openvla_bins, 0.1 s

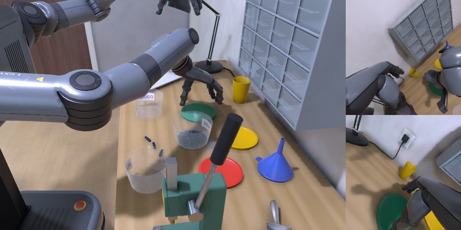R 89 -52 904, 4 84 54, 97 -17 19, 96, tips 17 -12 122, 29 102 125, 6 106 124, -18 105 121. L 17 -323 838, 1 84 54, -100 0 1, 96, tips 17 13 122, 29 -106 123, 6 -107 125, -18 -107 121. Camera 491, -1 -84 -54

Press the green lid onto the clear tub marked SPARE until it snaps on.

127 131 129 128 128 128 254 128 125 127 128 131 126 128 131 126 128 130 126 128 128 128 128 128 128 255 128 128 128 128 128 128 128 128 128 128 128 128
